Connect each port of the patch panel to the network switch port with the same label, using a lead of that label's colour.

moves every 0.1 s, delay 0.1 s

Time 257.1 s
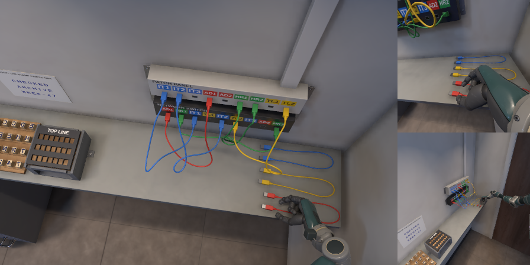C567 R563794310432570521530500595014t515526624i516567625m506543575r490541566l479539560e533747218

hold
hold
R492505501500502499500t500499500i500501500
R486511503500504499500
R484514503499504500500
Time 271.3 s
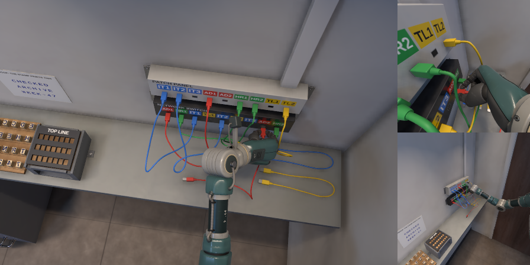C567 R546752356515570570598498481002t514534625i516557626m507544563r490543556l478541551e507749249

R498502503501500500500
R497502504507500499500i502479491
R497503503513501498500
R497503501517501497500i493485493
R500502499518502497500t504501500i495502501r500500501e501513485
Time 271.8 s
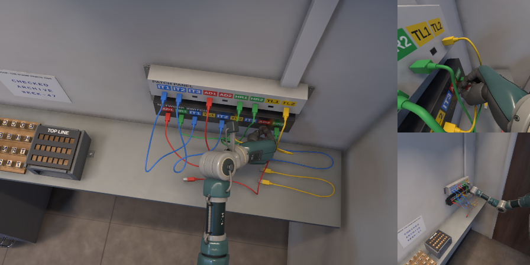C567 R545753358517558580598499480000t511547620i521542621m507544563r490543556l478541551e505753246

R501502498518502497500t504496502i496505502m500500502r500500502l501500502
R501503498516501497500m500500503r500499503l501499503
R501503499510501498500t507491504i498509504m499499511r500497509l501498508
Rt508497502i499508503r500498508
Rt507501501i499505502m500500504r500499504l500499503
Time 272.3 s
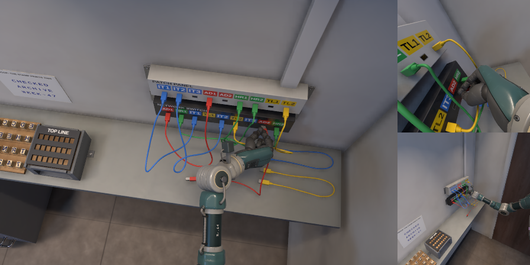C567 R545753358521538590597500478000t508542622i518542621m506543573r490540564l479539558e505758241

R502501499i499504502m500500498r500501499l500500499
Rl500500498
Rm500500497r500501498l500501498
Rt507502500
hold
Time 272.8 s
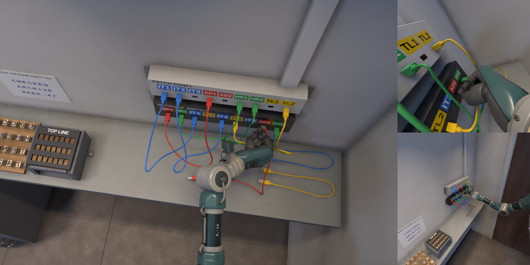C567 R545753358521538590597500478000t508543622i518542622m506544569r490541562l478540556e505758241

hold
Rr500500499
hold
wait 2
R500499500
R499498500
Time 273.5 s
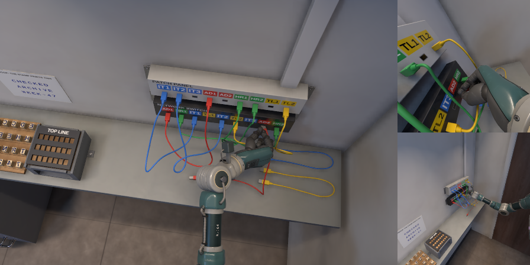C567 R545753358521538590597500478000t508543622i518542622m506544569r490541561l478540556e505758241

R499497501
R499496500i499503501
R499495500
R499494499
hold
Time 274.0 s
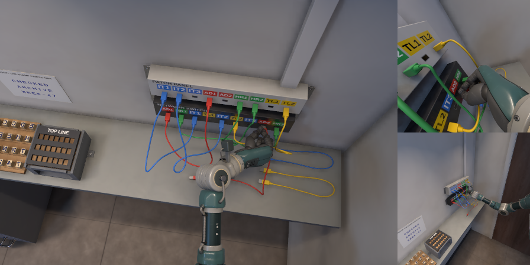C567 R544752358521539590597500477000t508543622i518543622m506544569r490541561l478540556e504758241

hold
hold
hold
hold
hold
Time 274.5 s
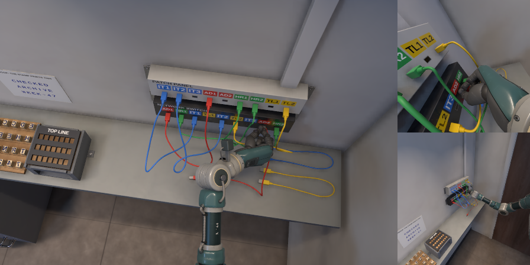C567 R544751358521538590597500477000t508544622i518543622m506544569r490541561l478540556e504758241

Rt507498501i500505502m500500499l501500499
Ri500506502
Rt506497501l500500499
hold
Ri500505502
hold
Rt505496501i500506502
Rt505493502i500510504m500500501r499500501l501500501
Rt504487502i499517504m500500504r500500502l500500502
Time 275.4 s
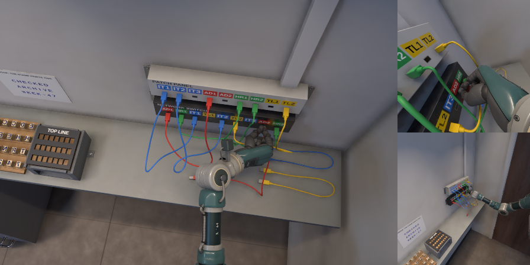C567 R544751358521538590597500477000t509543621i519546623m506544568r490541561l479540555e504758241

Rt505484503i498520503m500500506r500498503l500500503
Ri498513500r500499503
Rt501495501i498507500r500500503l500500502
Rr500500503
Rt501500500r500501503
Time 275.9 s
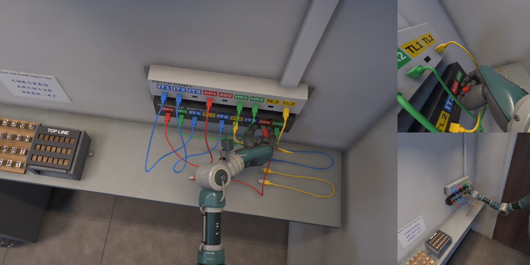C567 R544751358521538590597500477013t514527624i516566626m506544574r490540566l478540558e504758241

Ri499499500l501499501
R500499497t501501500i499499499
R501499494
R502499493
R502498494r499500500
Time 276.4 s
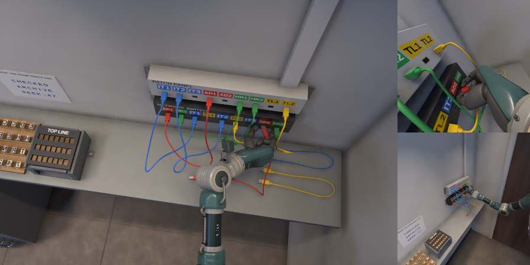C567 R545751357521538590597500477012t515528624i515565625m506544574r490540567l479539560e505758240

R501498494r499500499
R501499494r500500499
R500499496
hold
hold
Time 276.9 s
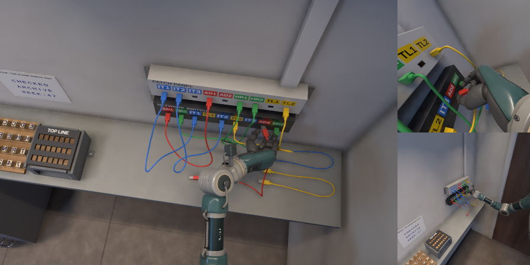C567 R546751355521538590597500477012t515528624i515565625m506544574r490540567l479539559e506759239

hold
R501500500496498495500t501502500i500499500
R502502500491497492500t501504499i500497499r500500499
R502503500492498493500t500501500i499499500
R499504500496499497500t500503499i500497499m500500499
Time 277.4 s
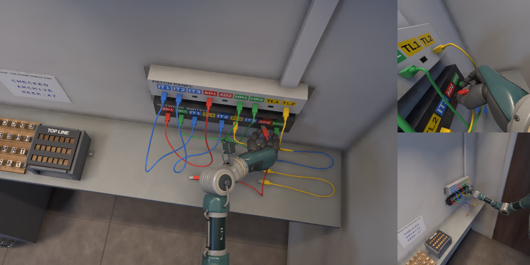C567 R547752355522545587598491480008t515530624i515564625m506544574r490540566l479539559e508758239

R498504499498499498500t500509498i501492498m500500497r500500497l500500498
R498504499t501515496i502486496m500500497
Rt501511497i502490497m500500497r500500497l501500497
Rt501511497i502490497m500500497r500500497
R499500499t501510497i501491497m500500497r500500497l501501498
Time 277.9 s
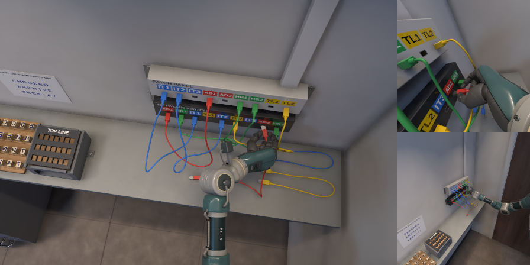C567 R547754355522546586598488482003t515534623i516560624m506544570r490540562l479539556e508758238

Rt501508498i501493498m500500497r500500497l500500498
Rt501507498l500500498
Rt500504499i500496499m500499500r499500500l501500500
Rt499499500i499501500m500500502r500500502l500500503
R498500499500500501500t499495501i499505501m500501504r500501505
R497501499500500502500t499495501i499505501m500501504l500499503
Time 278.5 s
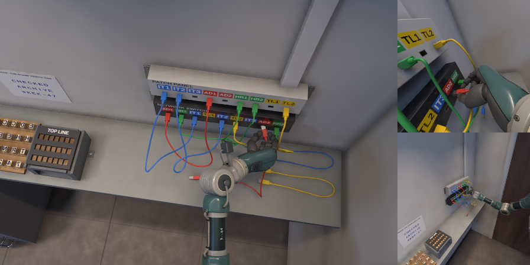C567 R547754355522546586598489482005t515532624i516561624m507543569r490540562l479539556e508758238

R497501499t500496501i500504501m500501503r500501503l500500502
R497501499m500500502r500500502l500500502
R498501499m500500502
hold
hold
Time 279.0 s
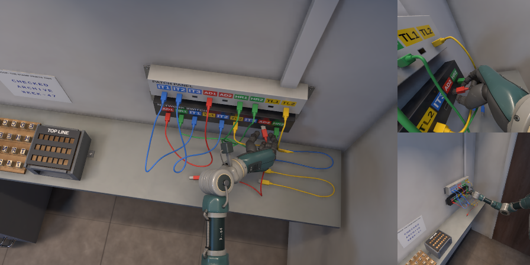C567 R546755355521546586598490481012t515528625i516566625m507544574r490541566l479539559e507758238

Rt500501500i499499500
R499499499500500501500t500504500i500497500
R499499499501500502500t500506500i500495500
R500498499501499503500t500506500i501495500
R500498498501499503500t500506500i501494500e505497499
R500498498501499502500t500506500i500499500
